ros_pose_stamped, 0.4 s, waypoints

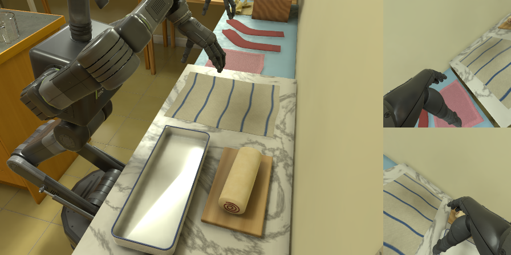R 435 41 1083, 0 0 -100, 100 0 0, 96, tips 15 -12 123, 21 106 124, 4 106 125, -13 107 122, -28 104 102. L 381 464 1075, 2 -9 -100, -99 11 -3, 96, tips 15 12 123, 21 -106 124, 4 -106 125, -13 -107 122, -28 -104 102. Base. Camera 644 -748 1528, -22 72 -65, 96 29 0
right_pose: {position: {x: 0.4347, y: 0.0405, z: 1.0834}, orientation: {x: -0.707, y: -0.707, z: 0.002, w: 0.001}}
right_gripper: {position: 0.0960}
right_thumb: {thumb_x: 0.0149, thumb_y: -0.0120, thumb_z: 0.1231}
right_index: {index_x: 0.0211, index_y: 0.1056, index_z: 0.1242}
right_middle: {middle_x: 0.0039, middle_y: 0.1063, middle_z: 0.1253}
right_ring: {ring_x: -0.0125, ring_y: 0.1067, ring_z: 0.1216}
right_little: {little_x: -0.0281, little_y: 0.1043, little_z: 0.1022}
left_pose: {position: {x: 0.3806, y: 0.4635, z: 1.0751}, orientation: {x: 0.665, y: -0.745, z: 0.039, w: 0.022}}
left_gripper: {position: 0.0960}
left_thumb: {thumb_x: 0.0150, thumb_y: 0.0120, thumb_z: 0.1231}
left_index: {index_x: 0.0211, index_y: -0.1056, index_z: 0.1242}
left_middle: {middle_x: 0.0040, middle_y: -0.1062, middle_z: 0.1253}
left_ring: {ring_x: -0.0126, ring_y: -0.1069, ring_z: 0.1215}
left_little: {little_x: -0.0282, little_y: -0.1044, little_z: 0.1022}
base: {forward: 0.0000, left: 0.0000, turn_left: 0.000}

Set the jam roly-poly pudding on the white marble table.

right_pose: {position: {x: 0.4353, y: 0.0407, z: 1.0844}, orientation: {x: -0.707, y: -0.707, z: 0.002, w: 0.000}}
left_pose: {position: {x: 0.4756, y: 0.4032, z: 1.0538}, orientation: {x: 0.522, y: -0.844, z: 0.115, w: 0.043}}
